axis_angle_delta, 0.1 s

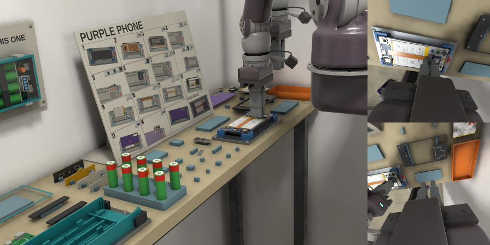R 371 -256 127, -1 0 -100, 0 -100 0, 12. L 356 -88 39, 0 -1 -100, 0 -100 1, 8. Base. Camera -137 954 394, 54 -78 -31, -83 -55 -7

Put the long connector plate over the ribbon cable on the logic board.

right position: 0.0 0.0 0.0
left position: -0.1 0.0 -0.1; gripper: 0.5
base: 0.0 0.0 0.0
